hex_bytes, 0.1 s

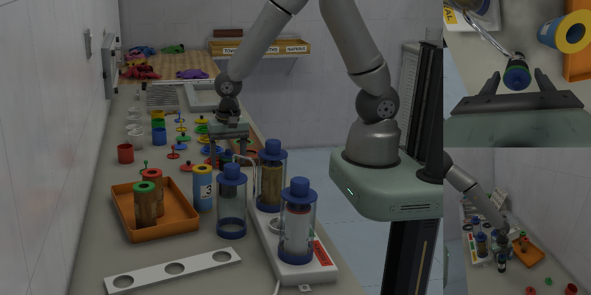R 18 550 1279, 0 100 0, -98 0 -22, 74. Base. Camera 660, 0 37 93, 100 0 0

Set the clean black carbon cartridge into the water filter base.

8018017FC8008008009A6800800800
